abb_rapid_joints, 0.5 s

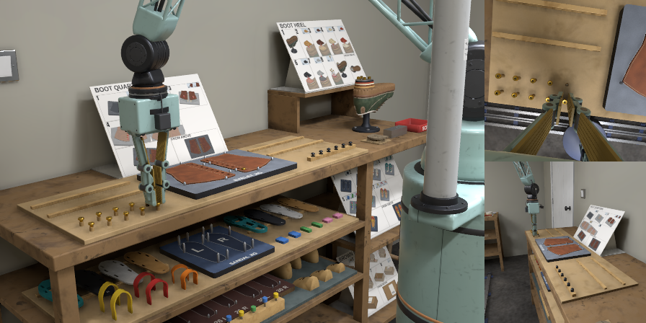R joints -26 41 115 0 24 27, 655 305 50, 0 0 -100, -1 -100 0, 12. Torso joints 161. Camera -433 1061 477, 69 -67 -26, -70 -71 -2
MoveAbsJ [-26.1,41.1,114.8,-0.1,23.9,26.7], vmax, fine, tool0;
g_MoveTo 12.5;
Set_torso [161.2];

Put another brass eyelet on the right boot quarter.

MoveAbsJ [-21.8,37.3,115.6,0.0,26.9,22.4], vmax, fine, tool0;
g_MoveTo 6.7;
